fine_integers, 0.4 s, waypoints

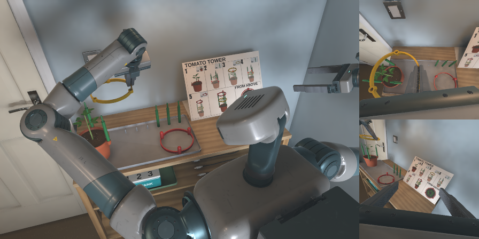R 356 -480 343, 86 34 -37, 39 -92 8, 128. L 665 118 354, 57 -1 -82, -2 -100 0, 4. Base. Camera -229 316 881, 71 -32 -63, -44 -89 -5
35551,-47969,34308,-24047,-5624,-16618,12800,66490,11803,35413,29911,-334,9357,414,0,0,0

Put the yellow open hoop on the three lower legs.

35599,-47921,34270,-24052,-5636,-16627,12800,68697,20755,37413,29595,-1361,9305,0,-7,2,0
